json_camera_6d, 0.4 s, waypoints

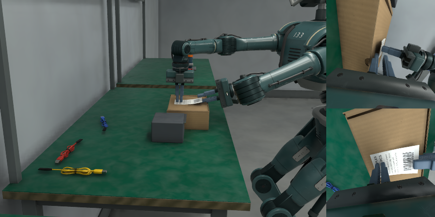R 67 -39 1448, -2 96 28, 100 4 -8, 4. L 156 -42 1440, -96 23 15, -26 -94 -23, 13. Base. Camera 441, 0 -96 -27
{"right": {"position": [0.067, -0.039, 1.448], "rotation": [0.089, -0.275, 0.957, 0.996, 0.041, -0.080], "gripper": 0.004}, "left": {"position": [0.156, -0.042, 1.440], "rotation": [-0.083, 0.262, -0.961, -0.260, -0.937, -0.233], "gripper": 0.013}, "base": [0.000, 0.000, 0.000]}

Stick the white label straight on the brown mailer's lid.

{"right": {"position": [0.067, -0.036, 1.449], "rotation": [0.091, -0.275, 0.957, 0.996, 0.031, -0.086], "gripper": 0.007}, "left": {"position": [0.157, -0.043, 1.440], "rotation": [-0.082, 0.266, -0.961, -0.260, -0.936, -0.237], "gripper": 0.013}, "base": [0.000, 0.000, 0.000]}
